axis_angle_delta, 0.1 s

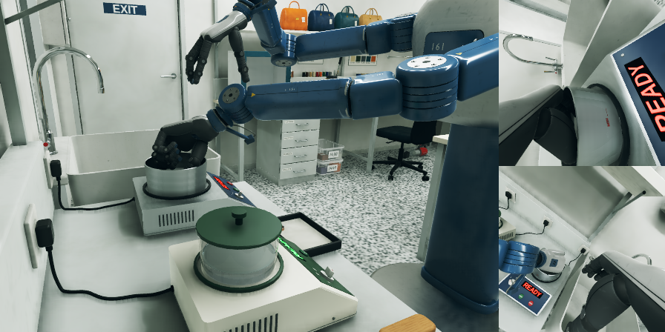R 775 -307 356, 0 0 -100, 100 0 0, 136, tips 21 -15 175, 30 148 177, 6 149 178, -18 150 173, -40 147 146. L 983 -163 100, 58 31 -75, -45 89 2, 25, tips 21 -35 176, 21 -101 179, 9 -61 105, -14 -57 94, -30 -55 84. Camera 1163 706 424, -41 -86 -31, -90 43 2

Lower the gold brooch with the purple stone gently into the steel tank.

right position: 0.0 0.0 0.0; rotation: -0.78 -0.57 -0.25 0.1
left position: -0.1 -0.1 1.9; rotation: 0.94 0.35 -0.04 0.1; gripper: 2.4; thumb: 0.0 -0.1 0.0; index: 0.0 0.1 0.0; middle: 0.0 -0.1 0.1; ring: 0.0 0.0 -0.1; little: 0.0 0.0 0.0
